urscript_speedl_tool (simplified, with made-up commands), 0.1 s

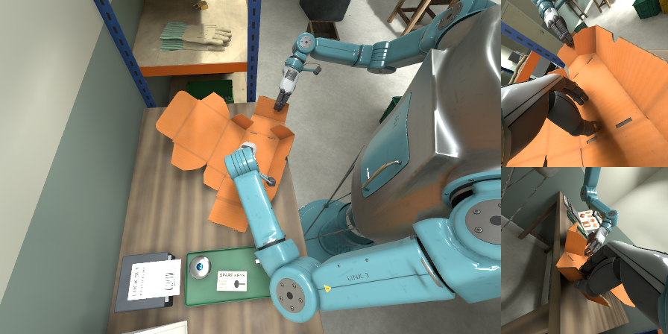R 117 635 609, -30 92 -26, -31 -35 -88, 0, tips 16 33 123, 21 47 123, 6 46 124. L -2 666 381, -14 99 4, -18 1 -98, 49, tips 16 -15 124, 21 -79 125, 4 -79 126. Base. Camera 684, 2 87 49, 100 -2 0

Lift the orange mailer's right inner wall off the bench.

right: speedl(in_tool([-0.007, 0.071, 0.002, 0.59, 0.08, -0.11]), a=5)
right: rq_move(255)
right: set_thumb([0.000, 0.000, 0.000])
right: set_index([0.000, 0.000, 0.000])
right: set_middle([0.000, 0.000, 0.000])
left: speedl(in_tool([0.000, 0.000, 0.000, 0.00, 0.00, 0.00]), a=5)
left: rq_move(117)
left: set_thumb([0.000, 0.000, 0.000])
left: set_index([0.000, 0.000, 0.000])
left: set_middle([0.000, 0.000, 0.000])
set_base([0.000, 0.000, 0.00])
